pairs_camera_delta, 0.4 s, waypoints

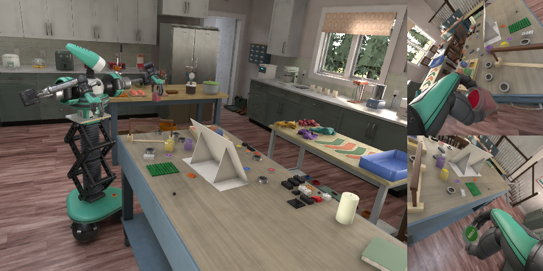R -659 -132 1794, -8 94 34, 83 25 -50, 43, tips 15 17 124, 24 77 125, 7 74 125, -10 43 56, -22 42 51. L -356 -321 2207, -9 93 35, -83 -26 49, 50, tips 15 -13 125, 24 -78 125, 6 -78 126, -10 -43 56, -22 -41 51. Base. Camera 770, 8 -94 -34

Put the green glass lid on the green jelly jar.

R: position x=-1 y=+0 z=+0 grip=-15 thumb thumb_x=+2 thumb_y=+17 thumb_z=-3 index index_x=-2 index_y=-11 index_z=-2 middle middle_x=+0 middle_y=-6 middle_z=-1 ring ring_x=+0 ring_y=+0 ring_z=+0 little little_x=+1 little_y=-1 little_z=+0 | L: position x=-1 y=-1 z=-1 grip=-15 thumb thumb_x=+1 thumb_y=-27 thumb_z=-5 index index_x=-1 index_y=+12 index_z=-2 middle middle_x=+0 middle_y=+14 middle_z=-4 ring ring_x=+0 ring_y=+0 ring_z=+0 little little_x=+0 little_y=+0 little_z=+0 | base forward=-15 left=+85 turn_left=+0.0
